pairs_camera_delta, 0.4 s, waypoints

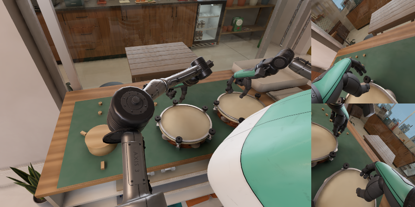R 366 -48 752, 2 77 63, -62 -49 62, 36, tips 15 21 124, 24 73 126, 7 72 125, -10 40 66, -22 39 60. L 96 -26 767, 1 77 64, 72 44 -53, 32, tips 15 -24 125, 24 -70 125, 6 -70 125, -10 -40 66, -22 -39 59. Base. Camera 569, -1 -77 -64

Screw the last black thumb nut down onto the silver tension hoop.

R: position x=-1 y=+0 z=+0 rotation rx=-0.1 ry=-0.5 rz=-0.3 thumb thumb_x=+0 thumb_y=+0 thumb_z=+1 index index_x=+0 index_y=+0 index_z=+0 middle middle_x=+0 middle_y=+0 middle_z=+0 ring ring_x=+0 ring_y=+0 ring_z=-1 little little_x=+0 little_y=+0 little_z=+0 | L: position x=-1 y=+2 z=+0 rotation rx=-0.3 ry=-1.0 rz=-0.9 grip=-1 thumb thumb_x=+0 thumb_y=+0 thumb_z=-1 index index_x=+1 index_y=+0 index_z=+0 middle middle_x=+0 middle_y=+0 middle_z=+0 ring ring_x=+0 ring_y=+0 ring_z=+0 little little_x=+0 little_y=+0 little_z=+0 | base forward=+0 left=+0 turn_left=+0.0
